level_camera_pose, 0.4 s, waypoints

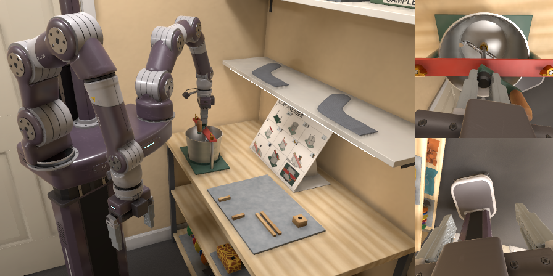R -182 622 689, 0 100 0, -63 0 -78, 94. L -9 673 1505, -1 100 -2, 16 -1 -99, 21. Base. Camera 882, 0 45 89, 100 -1 0
R455656422500600500437500422094 L498668626499600498516499401021 B500500500

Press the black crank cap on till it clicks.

L497669626499600498516498401000
